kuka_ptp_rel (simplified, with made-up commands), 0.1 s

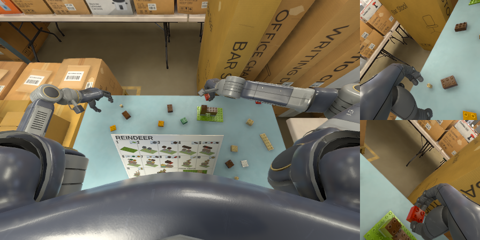R joints 50 76 -113 105 33 -53 67, 490 -152 933, 1 -1 -100, 98 19 0, 26, tips 15 24 124, 24 65 125, 6 65 125, -10 42 56, -22 42 51. L joints 91 56 -89 84 83 -61 -49, 443 400 913, 0 0 -100, -82 57 0, 60, tips 15 -9 124, 24 -84 126, 6 -84 125, -10 -40 66, -22 -39 59. Torso joints 670. Base. Head 0 66. Camera 92 1 1508, 41 0 -91, 0 -100 0

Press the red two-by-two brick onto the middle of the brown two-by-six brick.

R: PTP_REL {A1 1.08, A2 -2.83, A3 -1.42, A4 0.53, A5 -4.14, A6 -2.74, A7 4.07}
R: GRIP(11.1)
L: PTP_REL {A1 -0.04, A2 -0.13, A3 -0.07, A4 -0.19, A5 -0.05, A6 0.12, A7 -0.16}
SET_torso({t1 1.4})
